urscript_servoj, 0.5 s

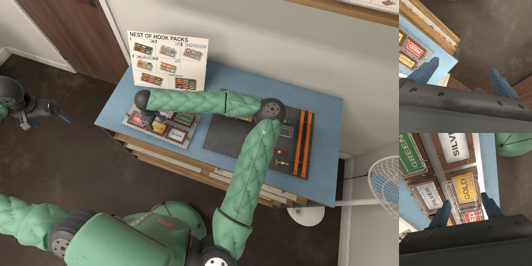R joints 105 17 -99 111 102 -81 15, 603 137 81, 0 0 -100, -98 22 0, 65. L joints 129 87 -92 130 116 -115 69, 445 470 291, 0 0 -100, -34 94 0, 110. Torso joints 465. Base. Camera 214 -148 1000, 37 5 -93, 17 -99 2
servoj([1.8297, 0.2901, -1.7202, 1.9409, 1.7751, -1.4145, 0.2682]) # right
rq_move(104) # right
servoj([2.2478, 1.5183, -1.6116, 2.2748, 2.0313, -2.0126, 1.2036]) # left
rq_move(0) # left
set_torso([0.465])
set_base([0.000, 0.000, 0.0000])

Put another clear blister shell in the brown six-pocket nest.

servoj([1.8078, 0.2870, -1.7362, 1.9453, 1.7441, -1.4020, 0.2680]) # right
rq_move(111) # right
set_base([0.000, 0.000, -0.0004])
